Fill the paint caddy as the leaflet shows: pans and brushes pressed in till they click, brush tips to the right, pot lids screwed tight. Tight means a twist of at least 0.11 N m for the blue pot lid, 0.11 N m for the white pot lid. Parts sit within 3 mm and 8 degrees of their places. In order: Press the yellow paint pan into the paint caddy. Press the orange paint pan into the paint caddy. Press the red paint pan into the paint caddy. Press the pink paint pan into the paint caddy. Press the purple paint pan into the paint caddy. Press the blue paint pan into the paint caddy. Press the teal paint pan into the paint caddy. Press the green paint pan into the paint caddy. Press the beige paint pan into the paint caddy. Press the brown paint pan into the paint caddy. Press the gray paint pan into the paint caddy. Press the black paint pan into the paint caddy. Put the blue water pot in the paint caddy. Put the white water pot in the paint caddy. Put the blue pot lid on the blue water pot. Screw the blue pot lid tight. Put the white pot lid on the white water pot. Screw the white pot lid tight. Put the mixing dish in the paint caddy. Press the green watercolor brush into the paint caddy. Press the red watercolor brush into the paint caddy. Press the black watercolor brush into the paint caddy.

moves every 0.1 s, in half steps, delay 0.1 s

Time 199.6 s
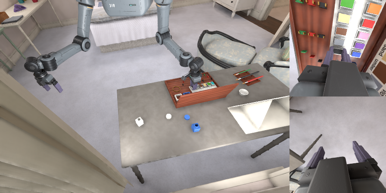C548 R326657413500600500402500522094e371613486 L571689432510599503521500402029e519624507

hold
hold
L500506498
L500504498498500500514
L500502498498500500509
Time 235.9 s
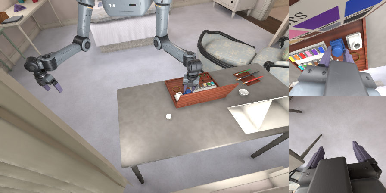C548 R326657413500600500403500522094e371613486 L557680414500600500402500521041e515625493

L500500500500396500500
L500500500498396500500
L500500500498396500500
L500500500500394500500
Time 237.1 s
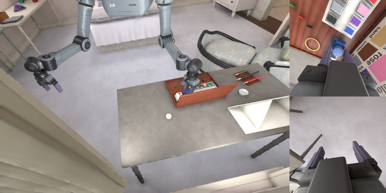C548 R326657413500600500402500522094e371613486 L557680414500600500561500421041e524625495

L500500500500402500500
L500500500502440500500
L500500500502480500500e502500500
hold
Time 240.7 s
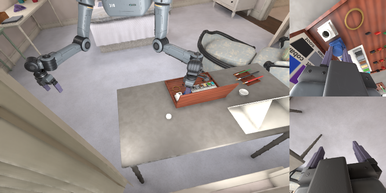C548 R326657413500600500402500522094e371613486 L557680414500600500550500587033e513624481

hold
L500500500500500500514
L500500500500500500508
hold
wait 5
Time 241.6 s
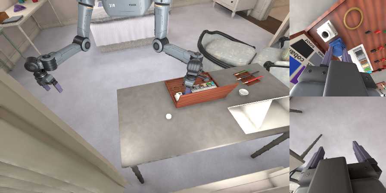C548 R326657413500600500402500522094e371613486 L557680414500600500551500586033e513624482

hold
hold
L500500500500476500500
L500500500500430500500
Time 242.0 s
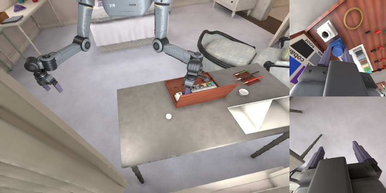C548 R326657413500600500403500522094e371613486 L557680414500600500549500587041e513624482

L500500500500400500500
L500500500500392500500
L500500500500392500500
L500500500500392500500
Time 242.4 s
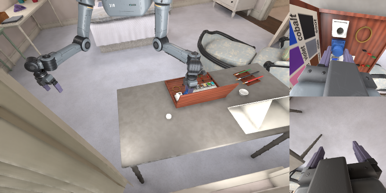C548 R326657413500600500402500522094e371613486 L557680414500600500477500597041e513625486

L500500500500392500500
L500500500500394500500
L502500500500392498500
L500500500500392498500
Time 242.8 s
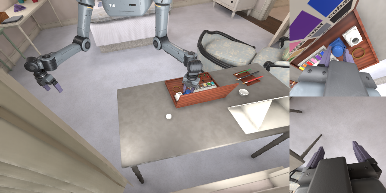C548 R326657413500600500402500522094e371613486 L557680414500600500412500548041e514625491

L500500500500392500500
L500500500498392500500
L500500500500392500500
L500500500500392500500
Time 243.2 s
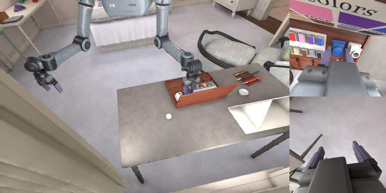C548 R326657413500600500402500522094e371613486 L557681414500600500406500467041e516625495

L500500498500392500500
L500500500500392500500
L500500502500394500500
L500500500500392500500
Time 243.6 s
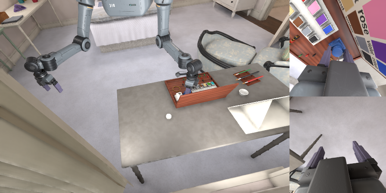C548 R326657413500600500402500522094e371613486 L557681414500600500461500408041e519625496

L500500500500392500500
L500500500500392500500
L500500500500392500500
L500500500500392500500
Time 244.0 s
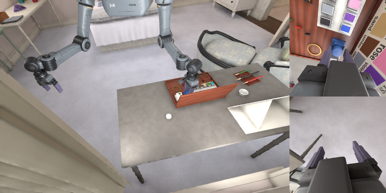C548 R326657413500600500402500522094e371613486 L557681414500600500542500409041e522625496

L500500498500418500500
L500500498500462500500
hold
hold
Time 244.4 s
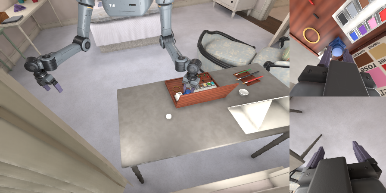C548 R326657413500600500402500522094e371613486 L557681414500600499579500439041e525625494

L500500500502500500489
hold
hold
hold
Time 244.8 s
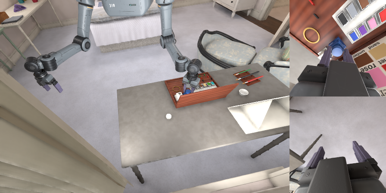C548 R326657413500600500402500522094e371613486 L557680414500600500580500439041e526625494

hold
hold
L500500500500524500500
L500500500500564500496
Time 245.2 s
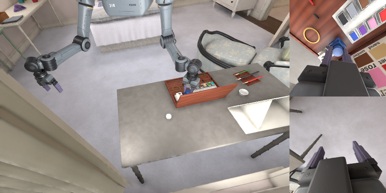C548 R326657413500600500402500522094e371613486 L557681414500600500578500437034e526625494

L500500500500590500500
L500500500498598500500
L502500500498598500500
L502500500500598500500
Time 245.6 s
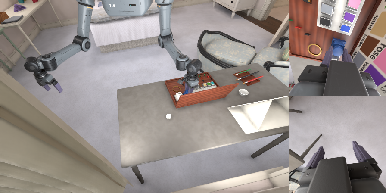C548 R326657413500600500402500522094e371613486 L557681414500600500521500402033e523625496

L500500500500598500500
L500500498500598500500
L500500498500598500500
L500500498500598500500
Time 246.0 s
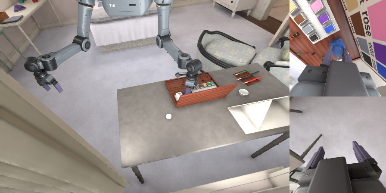C548 R326657413500600500402500522094e371613486 L557681414500600500448500414033e519625496

L500500498500598500500
L500500498500598500500
L500500498498598500500
L500500498498598502500
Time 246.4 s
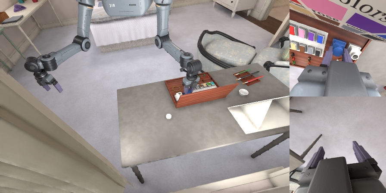C548 R326657413500600500402500522094e371613486 L557681414500600501404500473033e517625495

L500500498500598500500
L500500498500598500500
L500502498500598500500
L500502498500598500500
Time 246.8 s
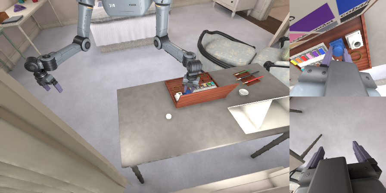C548 R326657413500600500402500522094e371613486 L557681414500600500412500547033e515625493

L500500498500598500500
L500502498500598500500
L500502500500600500500
L500502500500598502500
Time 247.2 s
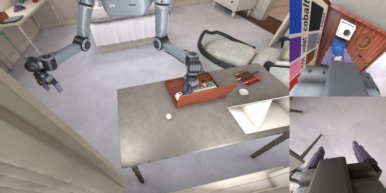C548 R326657413500600500403500522094e371613486 L557681414500600501469499595033e515625489

L498500498500576500500
L498500498498536500500
L500500500498510500505
hold
